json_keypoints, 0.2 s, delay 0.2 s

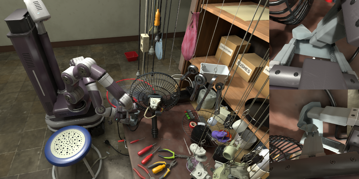R 428 -346 51, 25 29 -92, -96 15 -22, 2. L 424 -342 18, 92 -17 -35, -18 -98 0, 86. Camera 281 -1108 915, 16 75 -64, 98 -20 0
{"right": {"points": [397.3, -381.2, 161.6, 438.4, -347.8, 53.4, 417.0, -344.5, 48.5]}, "left": {"points": [313.7, -321.4, 60.8, 414.6, -393.6, 18.4, 433.7, -289.7, 18.5]}}

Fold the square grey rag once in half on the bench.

{"right": {"points": [398.1, -382.0, 158.1, 436.8, -347.8, 49.1, 412.5, -344.0, 44.5]}, "left": {"points": [313.8, -321.1, 59.3, 414.5, -393.0, 16.1, 433.5, -289.1, 16.6]}}
